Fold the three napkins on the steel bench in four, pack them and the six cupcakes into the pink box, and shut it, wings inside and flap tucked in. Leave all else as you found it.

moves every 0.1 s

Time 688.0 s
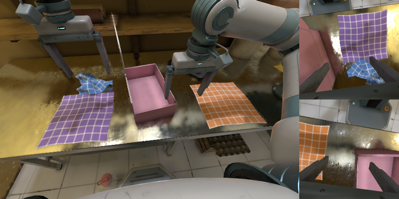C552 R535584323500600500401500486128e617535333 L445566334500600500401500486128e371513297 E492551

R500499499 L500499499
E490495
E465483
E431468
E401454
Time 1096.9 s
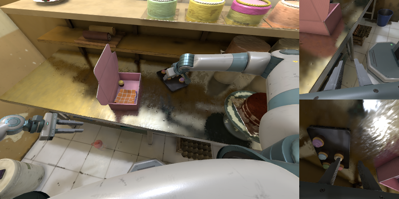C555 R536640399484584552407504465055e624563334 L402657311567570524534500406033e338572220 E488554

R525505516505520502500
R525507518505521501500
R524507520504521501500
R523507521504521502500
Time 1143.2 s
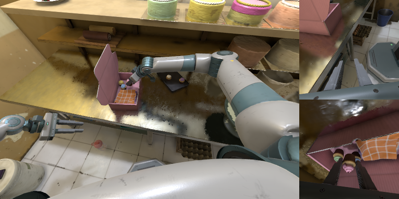C555 R464647392447579531449500414041e581575350 L403658310567570524534500406033e339572220 E488554

R496513499
hold
hold
R501499499
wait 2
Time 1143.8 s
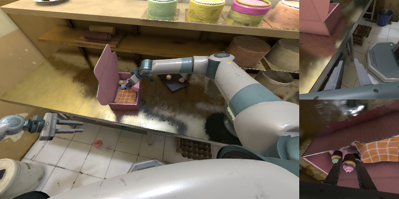C555 R463649392447579531449500414041e579577350 L403657310567570524534500406033e339572220 E488554

R501502499
R500505499
R500509499
R500511499
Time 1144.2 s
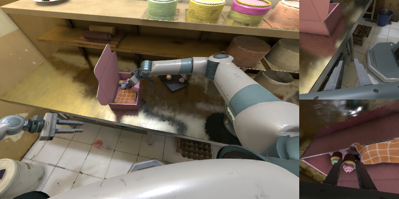C555 R462651392447579531449500414041e579578350 L403658310567570524534500406033e339572220 E488554

R500512499
R500511499
R500510499
R500509499e495503500
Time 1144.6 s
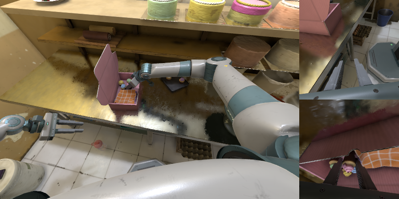C555 R462656392447579531449500414041e578581349 L403658310567570524534500406033e339572220 E488554

R500509499
R500508499
R500506498
R500504499
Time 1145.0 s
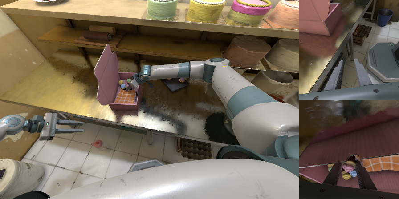C555 R462659392447579531449500414041e577582349 L403657310567570524534500406033e339572220 E488554

hold
hold
R501499499
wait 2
R501499499500500500509
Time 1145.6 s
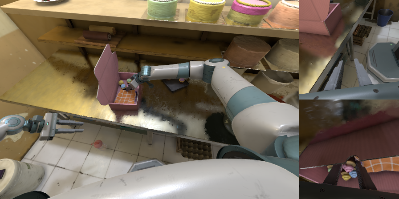C555 R462659392447579531449500414041e577583349 L403657310567570524534500406033e339572220 E488554

hold
hold
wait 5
R501497499
R501494499
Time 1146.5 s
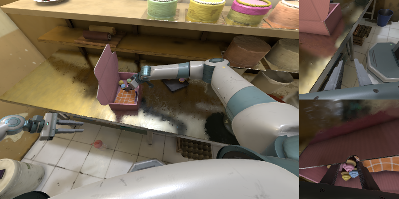C555 R462659392447579531449500414050e576582349 L403657310567570524534500406033e339572220 E488554

R502488499
R502482498
R503478498
R503476497
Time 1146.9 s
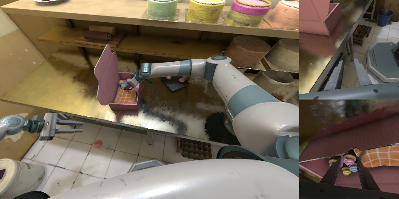C555 R462653392447579531449500414050e578580350 L403657310567570524534500406033e339572220 E488554

R505475499
R506474500
R509474502
R511473504e508481503
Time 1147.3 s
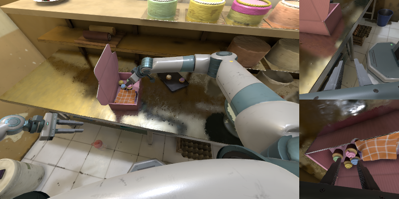C555 R464645392447579531449500414050e580575350 L403657310567570524534500406033e339572220 E488554

R512474505
R512478505
R509484503
R506491501
